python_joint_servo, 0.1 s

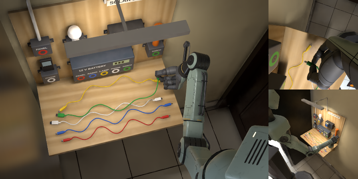R joints 45 24 85 24 -106 97, 571 -301 1000, 63 60 -49, -34 -36 -87, 0, tips 22 42 128, 25 66 131, 8 54 76, -14 52 68. Torso joints 789. Base. Camera 134 317 2405, 29 -32 -90, -64 -76 7
arm.servo_j([0.792, 0.411, 1.487, 0.424, -1.842, 1.696])
arm.gripper.move(0.000)
arm.move_thumb(0.022, 0.042, 0.128)
arm.move_index(0.025, 0.066, 0.131)
arm.move_middle(0.008, 0.054, 0.076)
arm.move_ring(-0.014, 0.052, 0.068)
torso.move(0.789)
base.move(0.000, 0.000, 0.000)

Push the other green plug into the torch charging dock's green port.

arm.servo_j([0.889, 0.438, 1.394, 0.655, -1.854, 1.619])
arm.move_thumb(0.024, 0.052, 0.123)
arm.move_index(0.027, 0.057, 0.126)
